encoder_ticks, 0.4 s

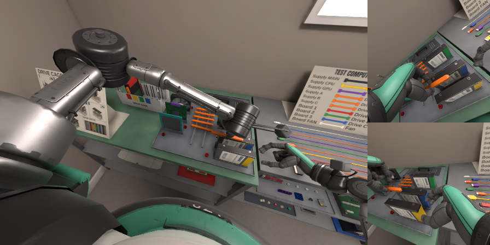R joints -21 24 18 121 73 -63 9, 371 -217 107, 0 75 -66, 100 0 0, 36, tips 15 21 124, 24 72 126, 6 72 126, -10 41 66, -21 39 59. L joints 95 15 -106 113 51 -82 105, 396 -63 158, -1 0 -100, -100 0 1, 1, tips 15 -35 124, 16 -57 125, 6 -45 63, -10 -42 57, -22 -42 51. Torso joints 358. Base. Head 17 49. Camera 87 22 561, 61 19 -77, 28 -96 -1
1808,2321,2253,3427,2879,1327,2152,36,15,21,124,24,72,126,6,72,126,-10,41,66,-21,39,59,3135,2216,840,3333,2628,1109,3247,1,15,-35,124,16,-57,125,6,-45,63,-10,-42,57,-22,-42,51,358,0,0,2048,2236,2602

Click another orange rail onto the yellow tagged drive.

1807,2320,2252,3426,2878,1329,2151,36,15,21,124,24,72,125,6,72,126,-10,41,66,-21,40,59,3091,2095,840,3236,2616,1094,3274,0,16,-45,120,17,-47,122,6,-45,63,-11,-42,56,-22,-42,50,360,0,0,2048,2235,2600
